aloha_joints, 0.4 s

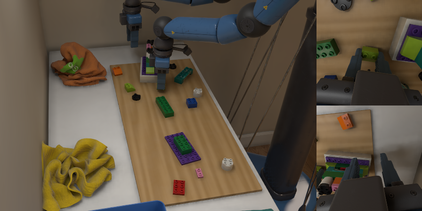R joints 16 9 87 0 -96 -21, 478 -329 118, 0 0 -100, 9 -100 0, 46. L joints -47 23 52 0 -75 33, 404 -136 40, 0 -1 -100, -24 -97 1, 31. Torso joints 782. Base. Camera 693 989 825, -19 -77 -61, -98 22 4
[-0.825, 0.407, 0.915, 0.002, -1.315, 0.578, 0.32, 0.274, 0.159, 1.522, -0.004, -1.680, -0.368, 0.48, 0.782, 0.000, 0.000, 0.000]

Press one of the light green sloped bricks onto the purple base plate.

[-0.705, 0.196, 1.380, 0.002, -1.574, 0.219, 0.00, 0.274, 0.159, 1.522, -0.004, -1.680, -0.368, 0.48, 0.782, 0.000, 0.000, 0.000]
